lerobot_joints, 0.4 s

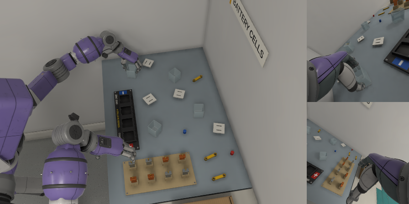R joints 153 27 -78 106 -97 100 -103, 504 -25 290, 0 0 -100, 100 0 0, 96, tips 15 -12 123, 21 106 124, 4 106 125, -13 107 122. L joints 98 66 -39 47 91 -72 -45, 573 577 47, 0 0 -100, -96 29 0, 43, tips 16 -17 124, 24 -75 125, 6 -75 125, -10 -41 63. Torso joints 252. Base. Camera 625 -453 1179, 3 58 -82, 99 -10 -4
{"right_j1.pos": 153.2, "right_j2.pos": 27.5, "right_j3.pos": -77.6, "right_j4.pos": 106.3, "right_j5.pos": -97.2, "right_j6.pos": 99.7, "right_j7.pos": -102.8, "right_grip.pos": 100, "right_thumb_x.pos": 14.9, "right_thumb_y.pos": -12.0, "right_thumb_z.pos": 123.1, "right_index_x.pos": 21.1, "right_index_y.pos": 105.6, "right_index_z.pos": 124.2, "right_middle_x.pos": 3.9, "right_middle_y.pos": 106.3, "right_middle_z.pos": 125.3, "right_ring_x.pos": -12.6, "right_ring_y.pos": 106.7, "right_ring_z.pos": 121.6, "left_j1.pos": 97.6, "left_j2.pos": 66.3, "left_j3.pos": -39.1, "left_j4.pos": 47.1, "left_j5.pos": 90.8, "left_j6.pos": -71.7, "left_j7.pos": -45.1, "left_grip.pos": 45, "left_thumb_x.pos": 15.6, "left_thumb_y.pos": -17.0, "left_thumb_z.pos": 124.1, "left_index_x.pos": 24.0, "left_index_y.pos": -74.7, "left_index_z.pos": 125.0, "left_middle_x.pos": 6.2, "left_middle_y.pos": -75.1, "left_middle_z.pos": 125.1, "left_ring_x.pos": -9.9, "left_ring_y.pos": -40.5, "left_ring_z.pos": 62.6, "t1.pos": 252.1, "forward.pos": 0.0, "left.pos": 0.0, "turn_left.pos": 0.0}

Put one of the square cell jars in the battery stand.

{"right_j1.pos": 153.2, "right_j2.pos": 27.5, "right_j3.pos": -77.6, "right_j4.pos": 106.4, "right_j5.pos": -97.2, "right_j6.pos": 99.7, "right_j7.pos": -102.8, "right_grip.pos": 100, "right_thumb_x.pos": 14.9, "right_thumb_y.pos": -12.0, "right_thumb_z.pos": 123.1, "right_index_x.pos": 21.1, "right_index_y.pos": 105.6, "right_index_z.pos": 124.2, "right_middle_x.pos": 3.9, "right_middle_y.pos": 106.3, "right_middle_z.pos": 125.3, "right_ring_x.pos": -12.6, "right_ring_y.pos": 106.7, "right_ring_z.pos": 121.6, "left_j1.pos": 89.1, "left_j2.pos": 74.9, "left_j3.pos": -38.5, "left_j4.pos": 69.0, "left_j5.pos": 91.1, "left_j6.pos": -66.3, "left_j7.pos": -25.7, "left_grip.pos": 29, "left_thumb_x.pos": 16.9, "left_thumb_y.pos": -34.9, "left_thumb_z.pos": 120.5, "left_index_x.pos": 22.5, "left_index_y.pos": -64.9, "left_index_z.pos": 123.2, "left_middle_x.pos": 6.1, "left_middle_y.pos": -65.2, "left_middle_z.pos": 122.2, "left_ring_x.pos": -9.9, "left_ring_y.pos": -41.1, "left_ring_z.pos": 58.3, "t1.pos": 252.1, "forward.pos": 0.0, "left.pos": 0.0, "turn_left.pos": 0.0}
